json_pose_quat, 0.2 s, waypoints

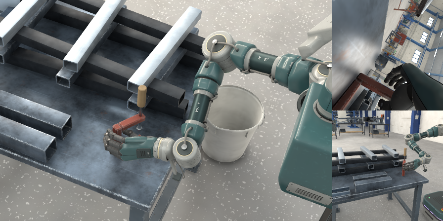R 566 1 742, 82 -53 -21, 54 84 -2, 40, tips 14 18 124, 22 73 126, 4 73 126, -12 71 121, -28 73 109. Camera 158 906 1923, 20 -66 -73, -92 -37 9
{"arm": {"position": [0.566, 0.001, 0.742], "rotation": [0.600, 0.212, 0.749, -0.183], "gripper": 0.040, "thumb": [0.014, 0.018, 0.124], "index": [0.022, 0.073, 0.126], "middle": [0.004, 0.073, 0.126], "ring": [-0.012, 0.071, 0.121], "little": [-0.028, 0.073, 0.109]}}

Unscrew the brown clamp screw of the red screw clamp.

{"arm": {"gripper": 0.042, "thumb": [0.015, 0.018, 0.125], "index": [0.021, 0.075, 0.126], "middle": [0.004, 0.075, 0.126], "ring": [-0.012, 0.076, 0.121], "little": [-0.028, 0.078, 0.109]}}
